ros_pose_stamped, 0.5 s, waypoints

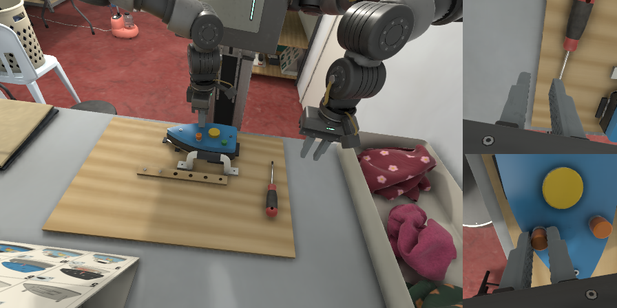R 372 -11 875, 0 0 -100, 99 11 0, 16. L 508 301 964, 0 0 -100, 0 -100 0, 22. Camera 917 126 1367, -66 -3 -75, -17 98 11
right_pose: {position: {x: 0.3722, y: -0.0108, z: 0.8749}, orientation: {x: -0.666, y: -0.746, z: 0.000, w: 0.001}}
right_gripper: {position: 0.0165}
left_pose: {position: {x: 0.5084, y: 0.3005, z: 0.9636}, orientation: {x: 1.000, y: -0.001, z: -0.001, w: 0.002}}
left_gripper: {position: 0.0217}

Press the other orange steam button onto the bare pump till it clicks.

right_pose: {position: {x: 0.3723, y: -0.0106, z: 0.8643}, orientation: {x: -0.666, y: -0.746, z: 0.000, w: 0.001}}
right_gripper: {position: 0.0081}
left_pose: {position: {x: 0.5084, y: 0.3003, z: 0.9637}, orientation: {x: 1.000, y: -0.001, z: -0.002, w: 0.001}}
